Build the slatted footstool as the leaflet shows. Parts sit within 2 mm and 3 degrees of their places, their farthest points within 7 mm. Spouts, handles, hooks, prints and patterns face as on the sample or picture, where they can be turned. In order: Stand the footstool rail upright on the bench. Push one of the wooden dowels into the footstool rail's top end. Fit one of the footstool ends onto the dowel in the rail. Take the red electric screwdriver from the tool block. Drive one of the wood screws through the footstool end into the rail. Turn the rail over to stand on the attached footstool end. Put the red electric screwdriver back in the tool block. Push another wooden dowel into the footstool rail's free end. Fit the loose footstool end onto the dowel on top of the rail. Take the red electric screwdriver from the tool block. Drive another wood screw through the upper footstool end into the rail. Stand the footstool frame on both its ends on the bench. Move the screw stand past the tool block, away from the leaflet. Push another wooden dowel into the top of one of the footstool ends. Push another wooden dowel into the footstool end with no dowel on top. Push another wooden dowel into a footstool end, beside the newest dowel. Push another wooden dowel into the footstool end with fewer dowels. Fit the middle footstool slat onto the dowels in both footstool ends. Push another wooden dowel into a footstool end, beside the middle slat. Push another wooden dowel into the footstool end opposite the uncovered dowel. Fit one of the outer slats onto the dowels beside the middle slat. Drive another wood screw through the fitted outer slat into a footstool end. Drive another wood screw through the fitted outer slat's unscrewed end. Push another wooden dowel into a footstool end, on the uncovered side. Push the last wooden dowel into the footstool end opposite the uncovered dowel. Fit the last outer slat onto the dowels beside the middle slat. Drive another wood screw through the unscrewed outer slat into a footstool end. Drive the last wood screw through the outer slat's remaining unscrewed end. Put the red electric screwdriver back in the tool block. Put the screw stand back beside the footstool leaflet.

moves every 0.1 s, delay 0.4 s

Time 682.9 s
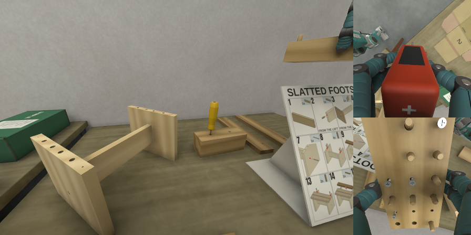C522 R584489317498600498423497436082t500450646i512550647m488550647e622453256 L369482240499600498416500554035t500525644i512473646m488473646e373446171 E500522

R507498500500485501500e502500497
R505499500500489500500
R502498500500494500500
hold
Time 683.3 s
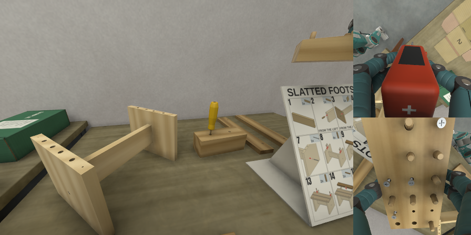C522 R588489317499600498446498416082t500450646i512550647m488550647e623451255 L369482240499600498416500554035t500525644i512473646m488473646e373446171 E500522

hold
R500499499
hold
B502497507
